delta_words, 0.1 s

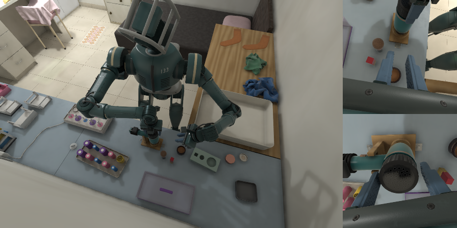R -95 837 382, -2 100 -1, 100 2 -10, 69. L 49 781 327, -59 78 21, 33 0 94, 22. Base. Camera 1005, 1 85 52, 100 -1 0

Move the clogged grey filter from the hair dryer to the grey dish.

R right 0 tipaway 0 close 38
